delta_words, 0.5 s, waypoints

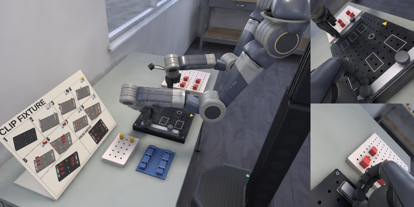R 86 674 1064, 0 100 0, 18 -1 98, 21, tips 14 28 124, 24 65 125, 6 64 124, -10 43 56, -22 42 51. L -22 675 784, 0 100 0, -49 0 -87, 22, tips 15 -28 124, 24 -65 125, 6 -64 124, -10 -43 56, -22 -42 51. Base. Camera 709, 1 59 81, 100 -1 0

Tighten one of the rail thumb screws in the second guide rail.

R down 1 away 1 tipnear 1 ccw 55 tipright 1 open 4t500498500i500502500m500502500r500499500l500500500 L near 1 ccw 56 open 7t499503500i500497500m500496501r500504504l501503503 B500500500
